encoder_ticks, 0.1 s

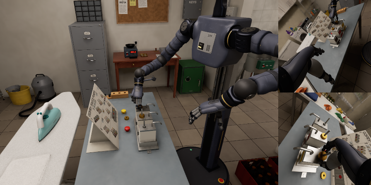R joints 21 32 -37 94 -126 58 153, 499 -136 152, 0 1 -100, 57 82 0, 33, tips 15 22 124, 24 71 125, 6 70 125, -10 41 56, -22 41 52. L joints 74 91 -91 109 114 -46 -51, 419 381 327, 0 0 -100, -57 82 0, 96, tips 15 12 123, 21 -106 124, 4 -106 125, -13 -107 122, -28 -104 102. Torso joints 935. Base. Camera 934 839 807, -36 -81 -46, -91 41 -2
2282,2413,1627,3114,609,2707,3794,33,15,22,124,24,71,125,6,70,125,-10,41,56,-22,41,52,2888,3080,1014,3292,3340,1522,1469,96,15,12,123,21,-106,124,4,-106,125,-13,-107,122,-28,-104,102,935,0,0,2048

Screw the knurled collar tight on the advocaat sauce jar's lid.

2345,2416,1591,3041,761,2755,3567,38,15,20,124,24,73,125,6,74,125,-10,40,62,-21,40,55,2888,3079,1014,3291,3340,1522,1468,96,15,12,123,21,-106,124,4,-106,125,-13,-107,122,-28,-104,102,935,0,0,2048
